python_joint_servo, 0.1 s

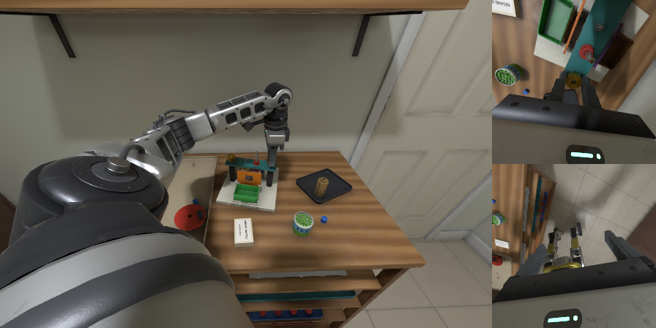R joints 138 45 -107 108 -54 97 -120, 361 -181 365, 0 0 -100, 0 -100 0, 110. L joints 55 62 -45 84 -107 102 158, 463 426 132, 0 0 -100, 59 81 0, 29. Torso joints 450. Base. Head 53 37. Camera 92 70 497, 48 64 -60, 80 -60 0
right.servo_j([2.404, 0.785, -1.870, 1.882, -0.934, 1.697, -2.092])
right.gripper.move(0.110)
left.servo_j([0.967, 1.078, -0.785, 1.470, -1.874, 1.775, 2.758])
left.gripper.move(0.029)
torso.move(0.450)
base.move(0.000, 0.000, 0.000)
head.move(0.930, 0.647)

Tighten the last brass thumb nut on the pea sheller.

left.servo_j([0.982, 1.085, -0.809, 1.472, -1.862, 1.765, 2.413])
left.gripper.move(0.000)
head.move(0.928, 0.647)
